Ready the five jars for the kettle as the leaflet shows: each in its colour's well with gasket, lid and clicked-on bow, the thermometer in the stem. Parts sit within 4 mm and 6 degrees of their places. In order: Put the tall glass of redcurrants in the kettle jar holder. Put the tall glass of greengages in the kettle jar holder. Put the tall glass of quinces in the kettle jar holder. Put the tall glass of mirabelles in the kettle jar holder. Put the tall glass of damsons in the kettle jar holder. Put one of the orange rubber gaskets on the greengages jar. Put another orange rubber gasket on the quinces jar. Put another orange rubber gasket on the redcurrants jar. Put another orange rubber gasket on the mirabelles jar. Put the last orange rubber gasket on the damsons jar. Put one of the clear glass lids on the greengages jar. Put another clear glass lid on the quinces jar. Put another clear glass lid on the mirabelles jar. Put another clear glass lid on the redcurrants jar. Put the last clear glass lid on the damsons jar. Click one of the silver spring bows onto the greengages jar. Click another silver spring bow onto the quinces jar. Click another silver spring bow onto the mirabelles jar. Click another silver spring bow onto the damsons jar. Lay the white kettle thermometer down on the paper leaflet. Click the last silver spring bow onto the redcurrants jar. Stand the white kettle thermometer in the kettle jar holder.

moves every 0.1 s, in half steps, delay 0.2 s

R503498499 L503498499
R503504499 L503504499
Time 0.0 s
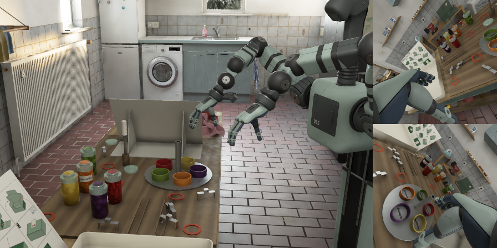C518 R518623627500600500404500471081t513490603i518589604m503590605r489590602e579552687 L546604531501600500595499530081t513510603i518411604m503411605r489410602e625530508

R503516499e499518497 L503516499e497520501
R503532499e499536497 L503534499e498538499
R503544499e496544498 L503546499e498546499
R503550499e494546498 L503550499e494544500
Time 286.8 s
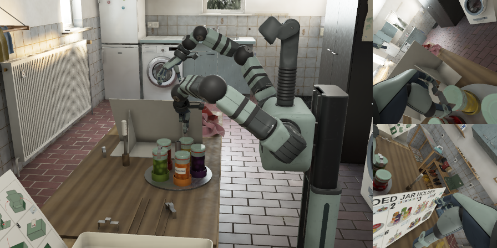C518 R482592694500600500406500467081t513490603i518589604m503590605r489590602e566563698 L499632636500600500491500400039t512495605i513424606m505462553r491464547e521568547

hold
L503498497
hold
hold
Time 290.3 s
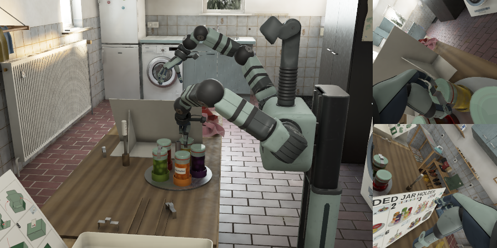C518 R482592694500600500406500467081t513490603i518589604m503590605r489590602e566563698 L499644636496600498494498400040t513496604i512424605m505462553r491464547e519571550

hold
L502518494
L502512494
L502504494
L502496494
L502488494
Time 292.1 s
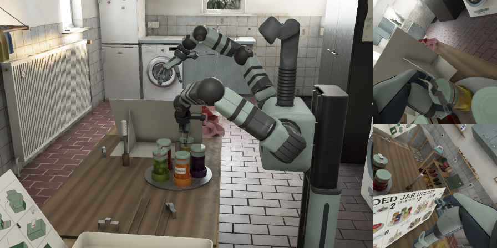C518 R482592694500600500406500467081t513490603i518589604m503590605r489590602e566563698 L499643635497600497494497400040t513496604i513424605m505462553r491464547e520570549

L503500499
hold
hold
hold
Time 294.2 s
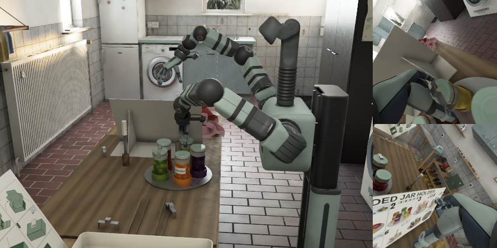C518 R482592694500600500406500467081t513490603i518589604m503590605r489590602e566563698 L499644636497600497494497400054t513506604i513415605m505463561r492466554e520570550

L501442492500498500500
L498436469500494500500
L496436438501488498500
L492452410501484498500
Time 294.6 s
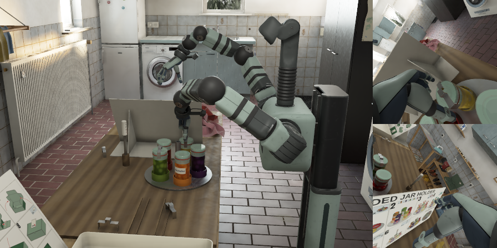C518 R482592694500600500406500467081t513490603i518589604m503590605r489590602e566563698 L499634635496600497495497400054t513506604i513415605m505463562r492466555e523566546

L489474396503484499500
L488492393501486498500
L486502392501486498500
L488510393500486500500e522516412
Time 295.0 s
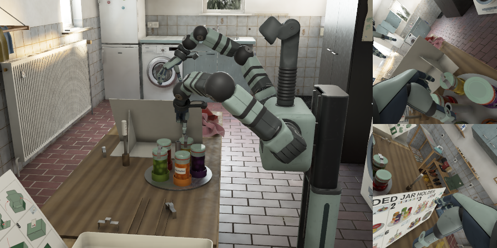C518 R482592693500600500406500467081t513490603i518589604m503590605r489590602e566563698 L496626615498600498506498400054t513506604i513415605m505463562r492466555e528562526

L489512391500486500500
L489516391501486498500
L488520393501486498500
L488524395500486500500
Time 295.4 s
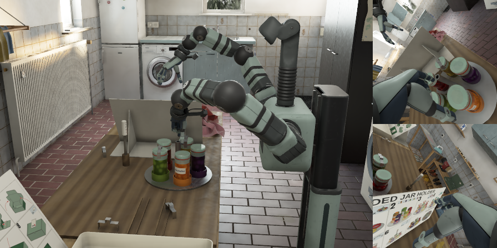C518 R482592694500600500406500467081t513490603i518589604m503590605r489590602e566563698 L493628591499600498517499401054t513506604i513415605m505463562r492466555e534566507

L489526396500486500500
L489532398500486500500
L489536398499486497500e529544445
L489544402501488498500
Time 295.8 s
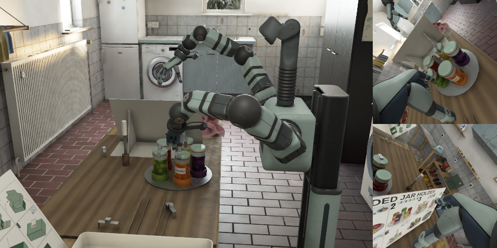C518 R482592694500600500406500467081t513490603i518589604m503590605r489590602e566563698 L491634568499600499528500404054t513506604i513415605m505463562r492466555e543574491

L488554408500488500500
L491562423500488500500
L495566444500492500500
L498560464498494499500
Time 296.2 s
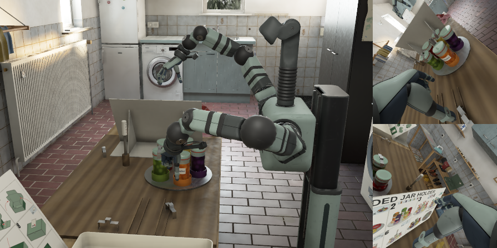C518 R482592693500600500406500467081t513490603i518589604m503590605r489590602e566563698 L488645548500600500537500407054t513506604i513415605m505463562r492466555e549584481

L501546483
L500532494
L503520499
L502508501
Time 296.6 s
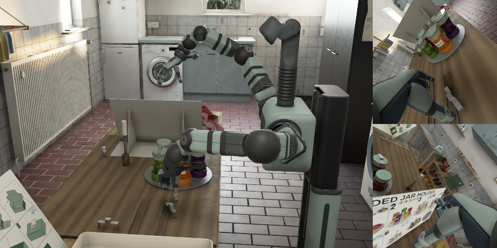C518 R482592693500600500406500467081t513490603i518589604m503590605r489590602e566563698 L488657541501600500540499408054t513506604i513415605m505463562r492466555e549589479

hold
hold
hold
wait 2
L502498501
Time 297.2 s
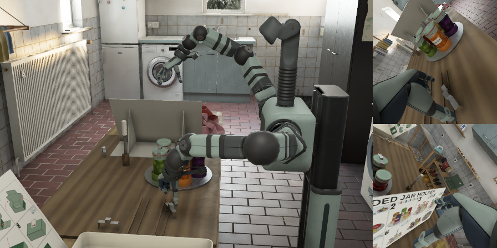C518 R482592693500600500406500467081t513490603i518589604m503590605r489590602e566563698 L487659541501600499540499408054t513506604i513415605m505463562r492466555e548589479

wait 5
L502510501501498503500
L502520501501496503500
L502528501
L502532501500498500500
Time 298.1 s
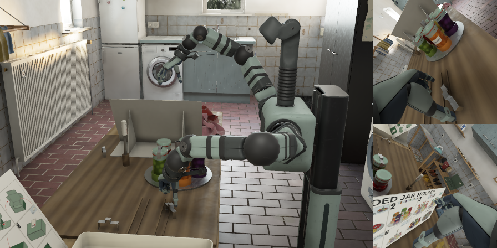C518 R482592693500600500406500467081t513490603i518589604m503590605r489590602e566563698 L487661541500600500542500409054t513506604i513415605m505463562r492466555e548590479

L502530501
L502524501
L502516501
L502508501
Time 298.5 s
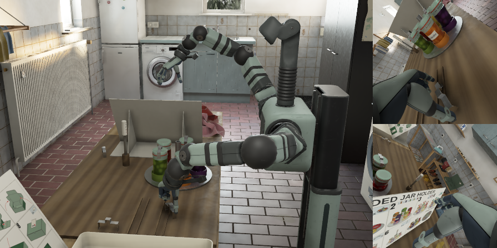C518 R482592693500600500406500467081t513490603i518589604m503590605r489590602e566563698 L487668541500600500542500409054t513506604i513415605m505463562r492466555e547592479

L503504499
hold
hold
hold
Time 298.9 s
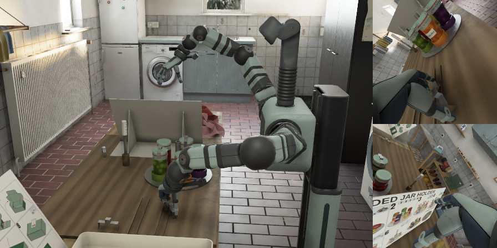C518 R482592693500600500406500467081t513490603i518589604m503590605r489590602e566563698 L488669541500600500542500409054t513506604i513415605m505463562r492466555e546593479

Lt500495500i500505500
Lt500494500i500507500
Lt500494500i500506500
Lt500494500i500506500
Lt500494500i500507500
Lt500497500i500502500
Lt500493501i500506501
Lt500488501i500512501m500500497r500500498
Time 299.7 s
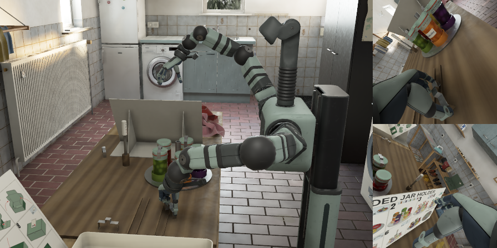C518 R482592693500600500406500467081t513490603i518589604m503590605r489590602e566563698 L488669541500600500542500409043t513499604i513424605m505463562r492466555e546593479

Lt500483500i501517500
Lr500500497
Lm500500497
Lr500500498
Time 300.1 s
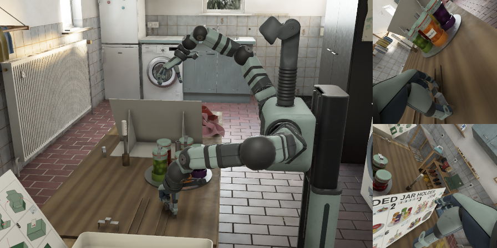C518 R482592693500600500406500467081t513490603i518589604m503590605r489590602e566563698 L488669541500600500542500409041t513497605i513425605m505463560r492466553e546593479

Lm500500497r500500498
hold
Lm500500498r500500498
L502492501t502476498i502524498m500500498r500500498
L502482501t502467495i502532494m500500498
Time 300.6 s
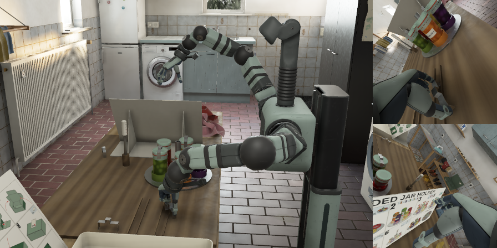C518 R482592693500600500406500467081t513490603i518589604m503590605r489590602e566563698 L488669541500600500542500409041t512497605i513425605m505463556r492466550e546593479

L503464503i502533494m500500498r500499498
L504446506500504500500m500499498
L506430518500508500500t502467495
L509418536500514500500e493466517
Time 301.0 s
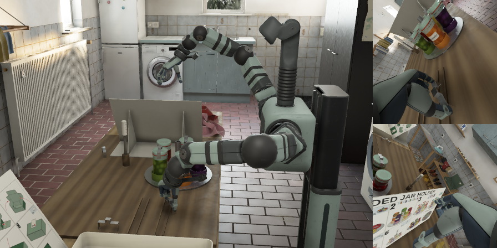C518 R482592693500600500406500467081t513490603i518589604m503590605r489590602e566563698 L488662542500600500541500409040t513497605i512425605m505463554r492465548e548590479

L511416557498518499500r500499499e485456526
L514424571498520499500e476452538
L514432580500520500500
L517440585500522500500
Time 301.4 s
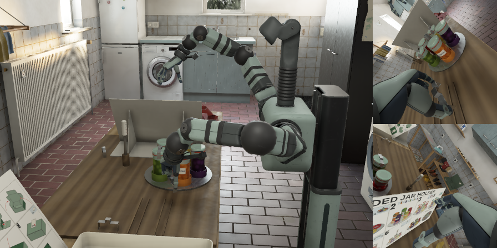C518 R482592693500600500406500467081t513490603i518589604m503590605r489590602e566563698 L489645553500600499530499404040t513497605i512425605m505462553r492464547e545581485

L517446589500524500500
L515450593502524501500
L516456596502522501500
L518462596500524500500
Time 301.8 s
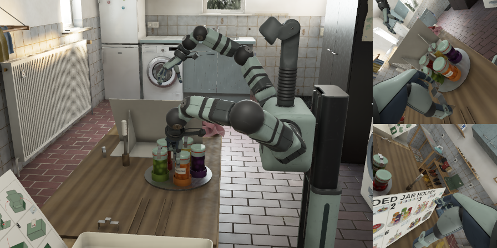C518 R482592693500600500406500467081t513490603i518589604m503590605r489590602e566563698 L492633573500600499513499401040t513497605i512425605m505462553r492464547e539571497

L517476589500524500500
L515494578502520501500
L511510557502514501500
L506520528502508501500e475512524
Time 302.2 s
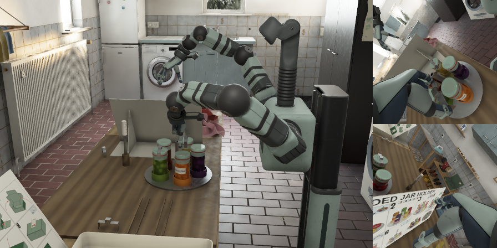C518 R482592694500600500406500467081t513490603i518589604m503590605r489590602e566563698 L495628593499600499496499400040t513497605i512425605m505462553r492464547e532566511

L502522510502504501500
L502516501
L503508499
hold
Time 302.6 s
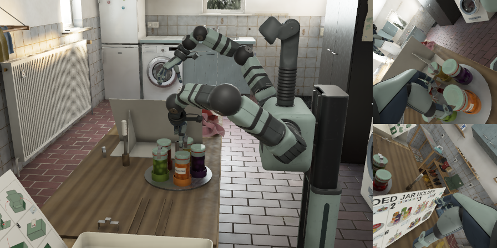C518 R482592694500600500406500467081t513490603i518589604m503590605r489590602e566563698 L496632597499600500492500400040t513497605i512425605m505462553r492464547e528567514

hold
hold
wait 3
L502498494
hold
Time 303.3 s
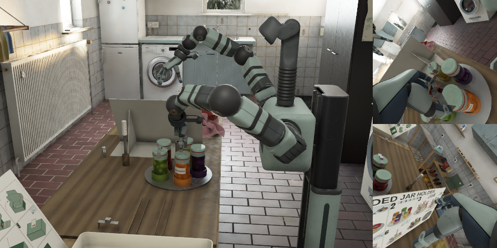C518 R482592694500600500406500467081t513490603i518589604m503590605r489590602e566563698 L496632597499600500492500400040t513497605i512425605m505462553r492464547e528568514

L502500496
hold
Lt501467495
hold
hold
